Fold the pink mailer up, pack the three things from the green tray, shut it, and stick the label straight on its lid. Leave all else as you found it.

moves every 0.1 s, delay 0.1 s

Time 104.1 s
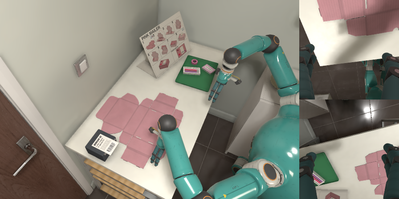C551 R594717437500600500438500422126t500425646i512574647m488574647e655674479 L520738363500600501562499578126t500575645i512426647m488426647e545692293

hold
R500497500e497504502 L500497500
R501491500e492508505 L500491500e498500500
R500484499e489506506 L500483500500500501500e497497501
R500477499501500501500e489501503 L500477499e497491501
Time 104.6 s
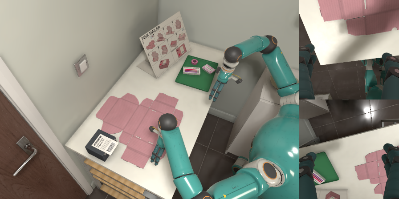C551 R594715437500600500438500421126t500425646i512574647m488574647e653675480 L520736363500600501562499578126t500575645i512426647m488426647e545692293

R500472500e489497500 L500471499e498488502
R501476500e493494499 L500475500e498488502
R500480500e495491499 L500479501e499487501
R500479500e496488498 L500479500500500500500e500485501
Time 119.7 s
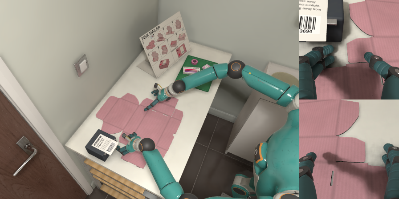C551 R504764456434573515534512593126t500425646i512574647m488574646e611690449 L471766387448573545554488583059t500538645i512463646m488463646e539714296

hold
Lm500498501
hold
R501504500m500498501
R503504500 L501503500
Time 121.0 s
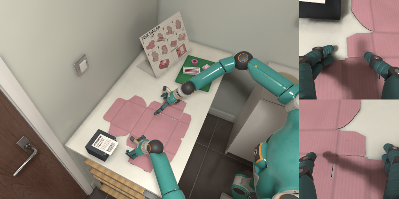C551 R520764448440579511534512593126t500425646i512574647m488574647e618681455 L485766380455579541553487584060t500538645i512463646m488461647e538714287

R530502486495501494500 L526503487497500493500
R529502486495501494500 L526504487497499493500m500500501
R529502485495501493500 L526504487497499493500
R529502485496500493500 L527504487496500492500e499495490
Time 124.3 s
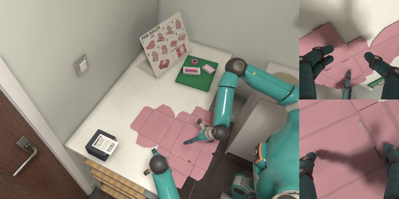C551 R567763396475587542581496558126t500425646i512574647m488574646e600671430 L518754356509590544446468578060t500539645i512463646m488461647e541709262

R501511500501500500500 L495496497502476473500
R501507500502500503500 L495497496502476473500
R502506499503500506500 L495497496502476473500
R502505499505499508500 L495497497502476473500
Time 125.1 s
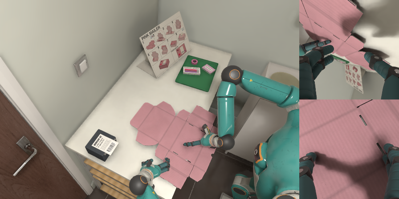C551 R568767394461576552583505555126t500425645i512574647m488575646e595676423 L514751354536563569408536516060t500539645i512463646m488461647e544715260

R502505501504500507500 L494510509506488471500
R501505501502500504500m500497502 L494511509506489471500
L494510509506488473500
Rm500497502 L495507508505490477500
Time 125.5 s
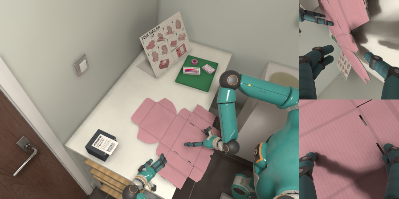C551 R568767394453569556582511556126t500425645i512574647m488575646e593679419 L512754357544542580426567505060t500539645i512463646m488461647e545724265

L496507506504493483500
Rm500497501 L497503503502496491500
Rt500501501m500496501
hold
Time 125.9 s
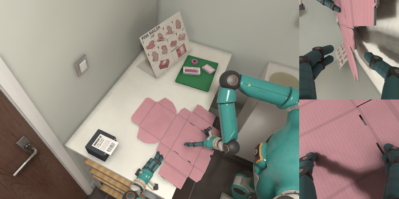C551 R568767394453568556582511556126t500425645i512574647m488575647e593679419 L510756360543522588450587503060t500539645i512463646m488461647e547730269

L500501501
hold
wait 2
L499501501
Rm500496502
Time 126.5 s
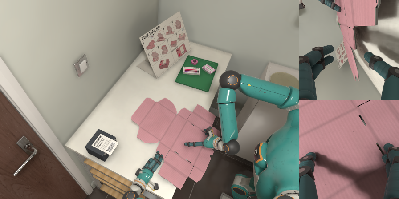C551 R568767394453568556582511556126t500425646i512574647m488575646e593679419 L510756360542522588450587502060t500539645i512463646m488461647e547730269

Rt500502500
Rm500495502
hold
L501502504500500499500
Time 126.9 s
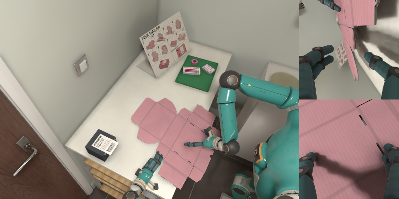C551 R568767394453569556582511556126t500424645i512574647m488575647e593679419 L510756360542522588450587502060t500539645i512463646m488461647e547730269

L502505510499500497500
L505508517498500495500
L508509522497500495500
Rm500494502 L511507525498500497500
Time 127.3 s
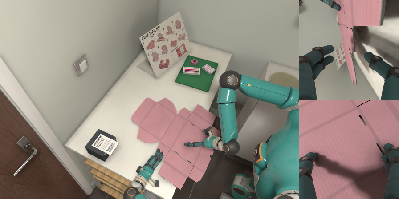C551 R568767394453569556582511555126t500424645i512574647m488575646e593679419 L512759365544521587455589501060t500539645i512463646m488461647e546731272

L513504526
L514502526500500499500
Rt500503502 L514501525
L514501525
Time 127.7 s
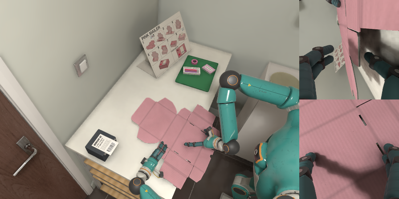C551 R568767394453569556582511555126t500424645i512574647m488575646e593679419 L517760376544521587457590500060t500539645i512463646m488461647e547733277

L515501525
Rm500493502 L513499522
Rt500503501 L511497516
L508495509500500501500
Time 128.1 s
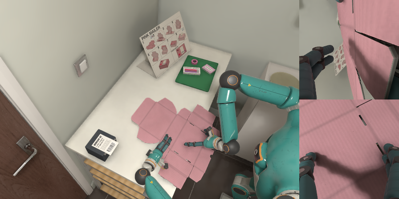C551 R568767394453569556582511555126t500425646i512574647m488575646e593679419 L523760386544521587457590500060t500539645i512463646m488461647e547735281

R499505502499500498500t500503501 L507494504
R498505502497500496500 L504495500500500502500
R498505502496500494500e503495507 L504497499500500503500
R498505502496499492500t500504501 L504498499500500504500m500501500
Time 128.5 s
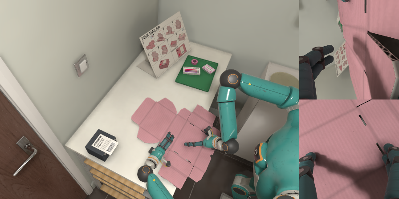C551 R568767394455570555583510555126t500424645i512574647m488575646e594678420 L525757388544522587455589500060t500539645i512463646m488461647e547734280

R497505502495500491500m500492503 L503498498501499504500t500500501
R497505502495500490500 L502497499501499504500t500500501
R498505503496500490500 L502497499500500504500
R498506503496500489500 L503497499500500504500t500497500
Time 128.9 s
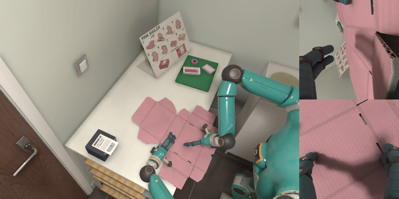C551 R568766394463579549583505556126t500424645i512574647m488571647e596675424 L527757387542524587449586501063t500542646i512463646m488462647e547734277

R498507502497501489500t500505502m500497501 L503497499501500504500t500496500
R498508502498501489500m500504499 L502497499500500503500t500494499
R498509502499500490500m500506498 L501497500500500502500
R499510502500500492500t500505502 L502498500500500503500t500492499
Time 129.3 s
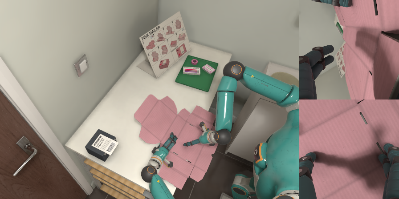C551 R567766394470585543583501556126t500425645i512574647m488569648e598674429 L528756386541526587445584501063t500543646i512463646m488462647e547734275

R500511502 L503498499500501505500
R500511502 L504499498501503509500t500492500
R501511502m500501500 L506500497502504515500t500492500
R501512502t500505503m500501500 L509500496502504518500
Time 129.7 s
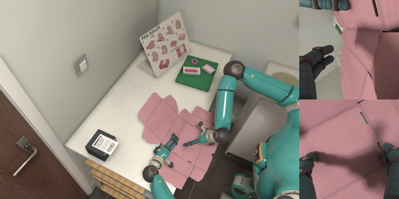C551 R567767394471586541583501556126t500425645i512574647m488573647e599674430 L529756386541528587439579503062t500541645i512463646m488462647e547733273

Rm500501500 L510501495502505520500
L510502494502506520500t500494499
R501512502502501494500 L510502494502505520500
Rt500503501 L511502495502505520500
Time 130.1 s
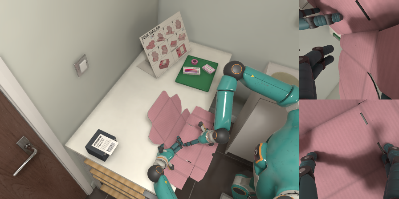C551 R567767394472586542583500556126t500426646i512574647m488574647e599674429 L533757383537537585418556511059t500538645i512463646m488462647e547732269

L510502494502505520500
Rm500501500 L510502494502505519500
L510503495502505519500t500496500
Rt500503500 L509503495502506518500
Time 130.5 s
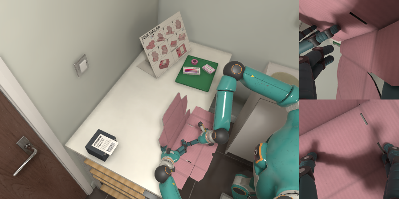C551 R567767394473586542583498556126t500426646i512574647m488574647e598674429 L538758381531544584407531518059t500538645i512463646m488462647e548730263

Rt500502500 L508504494503506516500
Rm500501499 L507505494503506515500
L506506494502506514500
Rt500502501 L505506494502506513500
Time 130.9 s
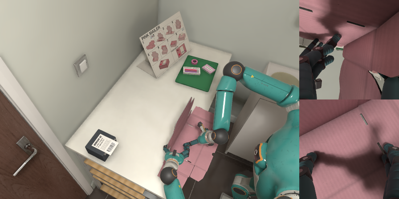C551 R567767394474586543583498556126t500426645i512574647m488574647e598674429 L541759379527548584404507527060t500539646i512463646m488462647e549729260

L505506494502506512500
Rt500502501 L504507494502506512500
Rt500502501 L504507494502506511500
R502511503 L504507494502505510500
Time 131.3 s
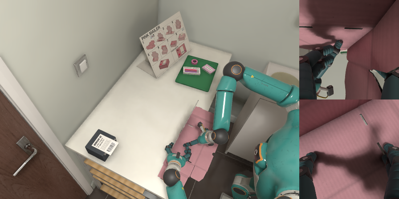C551 R567767394474586543583497556126t500425645i512574647m488574646e598674429 L542761377525550583407489535061t500541646i512463646m488462647e550729257

Rm500500501 L504508494501505509500
Rm500499501 L503508495501504508500t500492499
L503508496500504507500t500491499
L503507496500503504500t500490499
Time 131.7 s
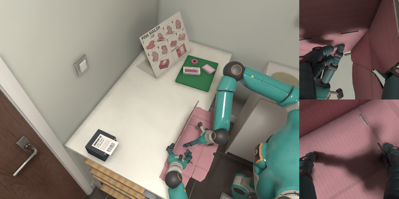C551 R567767394474587543582497557126t500424645i512574647m488575646e598674429 L543762375523550583412475540063t500542646i512463646m488462647e551730255

Rm500498501 L502506497499501501500t500489499
Rt500504502 Lt500488499
Lt500487498
Rm500498501
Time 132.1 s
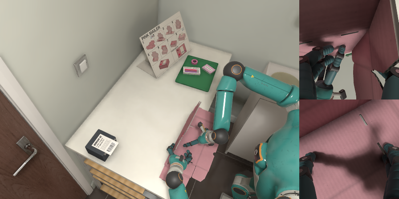C551 R567767394474587543582497557126t500424645i512574647m488575646e598674429 L544762375523551583413472541063t500542646i512463646m488462647e552730255

Rt500505502 L500504499498499497500t500486498
L499502501497497492500t500486498
Rm500497500 L497500504496494486500
Rm500497501 L495497506495491481500
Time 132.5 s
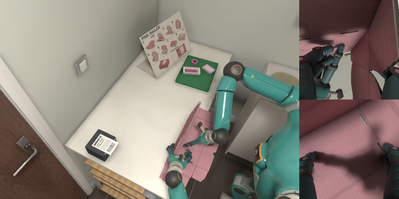C551 R567767394474587543582497557126t500424645i512574647m488575646e598674429 L543762376524550583410479539060t500539645i512463646m488462647e551730255

L494496508495491479500t500489499
Rt500506503 L493496509495491480500
Rm500496502 L490498510496493485500t500495500
L487503511498496492500t500498500
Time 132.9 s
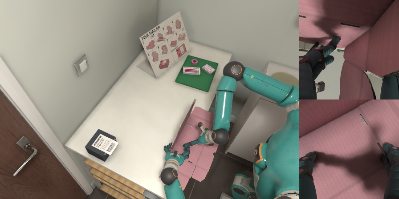C551 R567767394474586543582497557126t500424645i512574647m488575646e598674429 L541760378527548583404504529052t500531645i512463646m488462647e549729259

L484506508t500501500
R501509503m500495502 L483506502500500499500t500502500
R501506503t500506502 L480503490t500504501
R501500503500501498500 L478499476t500504501
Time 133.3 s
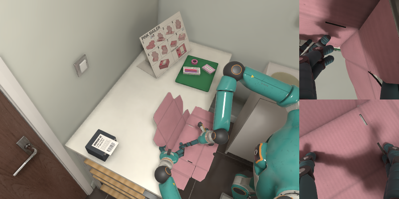C551 R567767394474587543583497556126t500424646i512574647m488575646e598674429 L535761381528548583404511526052t500532645i512463646m488462647e548731264

R498495505498497496500m500495501 L477496466t500505501
R495494508495490493500m500497501 L477495462t500504500
R492496510492484491500t500499500m500502499 L483494463
R490499511489480489500t500496498m500504499e520495527 L492493464t500502500
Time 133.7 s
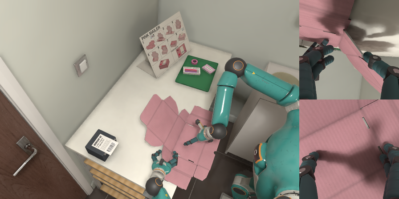C551 R566765396477590536576494564125t500430648i512574647m488570648e601672433 L524759366527548583404511525058t500537646i512463646m488462647e550728256

R488500512488478488500e520496525 L500492470
R488501512488478489500t500497498 L507492477
R490503510489481491500 L508494486
R493506507492486493500t500499500 L505498494
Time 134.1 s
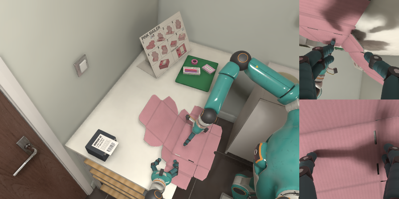C551 R561765400485598514552496585126t500426645i512574647m488574647e609671443 L525756354527548583404511525059t500538646i512463646m488462647e553724246

R496507504496492496500
R499507501
R500505500
hold
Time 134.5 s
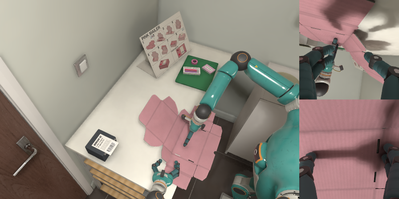C551 R559767402488599507543498590126t500425645i512574647m488574647e611674447 L525755353527548584404511525059t500538646i512463646m488462647e554723245

hold
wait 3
L499500499
Rt500501500m500499500
hold
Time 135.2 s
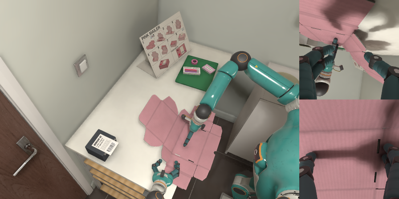C551 R559767402488599507543499590126t500425646i512574647m488574647e611674447 L525755353527548583404511525059t500538646i512463646m488462647e554723245

hold
R500503500
R498503501 B498500500
R496503503 B495499501
R494502504m500498501 B492499501
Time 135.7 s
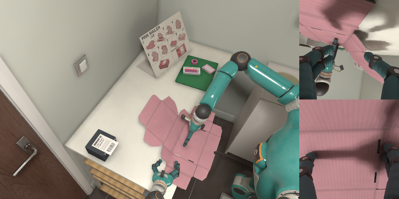C551 R559767402488599507543499590126t500425645i512574647m488575646e611674447 L526755353527548583404511525059t500538646i512463646m488462647e554723244

R493502505 B490499501
R491503505 B488499501
R489503506 B487498501
R488503506 B486498501
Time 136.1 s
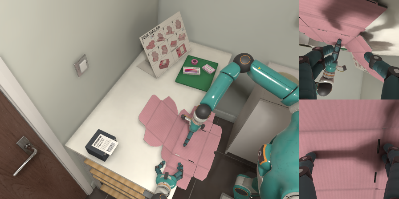C551 R559767402488599507543499590126t500425645i512574647m488574646e614675445 L530755351527548584404511525059t500538646i512463646m488462647e558723243

R488503507t500502501 B485498502
R488503507 B485498502
R488503507 B485498502
R488503507501501500500 B485498501
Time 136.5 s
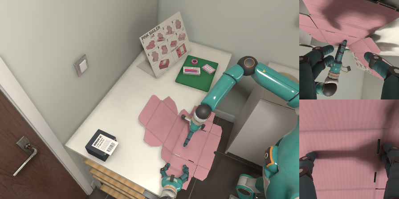C551 R559767402488599507543499590126t500425645i512574647m488574646e618677441 L536755348527548584404511524059t500538646i512463646m488462647e565723240

R489503506 B486499501
R491503505 B488499501
R492503504500500499500 B491499501
R494503504 B493499501
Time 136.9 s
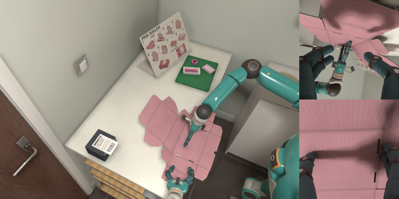C551 R560767401488599507543499590126t500425645i512574647m488574647e622678438 L541755345526548584404511524059t500538646i512463646m488462647e571723238

R496503503 B495499501
Rt500503502
R500503501
hold
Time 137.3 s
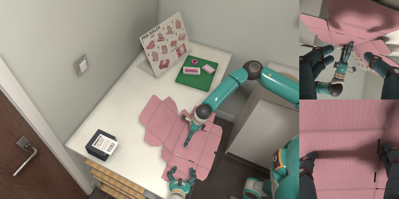C551 R560767402488599507543499590126t500425646i512574647m488574647e623679436 L543755345526548584404511524059t500538646i512463646m488462647e573723237

hold
Rt500502501
hold
Rt500502500
hold
Rm500498501
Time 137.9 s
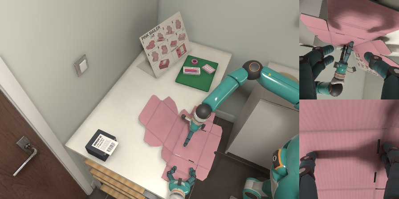C551 R560767402488599507543499590126t500425646i512574647m488574647e623679437 L543755345526548584404511524059t500538646i512463646m488462647e573723237

hold
R500500500500500500500
R500501500 L500500500499501503500
L500499499498501509500
R500503500 L501498498496502515500
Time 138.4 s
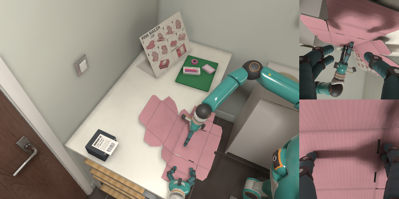C551 R559767402488599506543499590126t500426646i512574647m488574647e623679437 L543755345526549583403510524059t500538646i512463646m488462647e573723237

R500505500 L502498498494503520500
R500506501 L502498498493503524500
R501508501 L501499498493503525500
R501509501t500501500m500497501 L501498498494504524500
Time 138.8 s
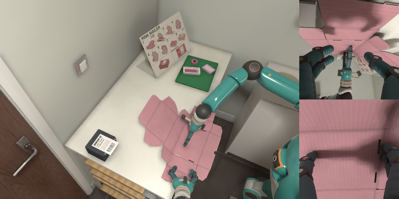C551 R559767401488599506543499590126t500426646i512574647m488575646e623679436 L543755344514561578405485528059t500538646i512463646m488462647e573716233

L501498498493504524500
R501510501 L506500499494503521500
Rm500496502 L513500501495502517500
Rt500500501 L525502504497501511500
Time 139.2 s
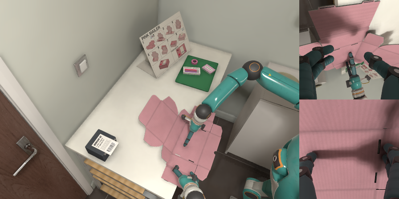C551 R559767401488599506543499590126t500426645i512574647m488575646e623680436 L545754343495570572417457536059t500538646i512463646m488462647e572708231

Rm500495502 L536503507499501506500
L544505509
L546505510
Rm500495502 L542506513
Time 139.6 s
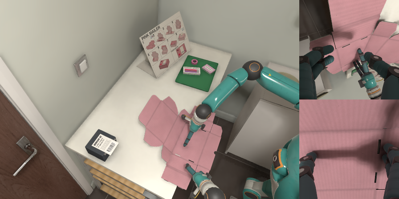C551 R559767401488599506543499590126t500425646i512574647m488575646e623680436 L559755346489571570423449539059t500538646i512463646m488462647e573710230

L535507516500499500500
L528508519
L522511521
Rm500494502 L514517517e500523520
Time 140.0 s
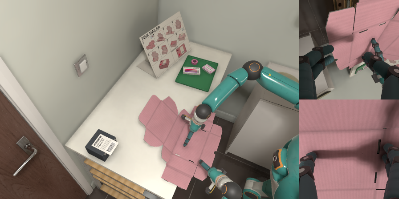C551 R559767401488599506543499590126t500425646i512574647m488575646e623680436 L576758352488571570422450538059t500538646i512463646m488462647e573723237

L505524510
Rt500500499 L497527505
L493527504
L486519507
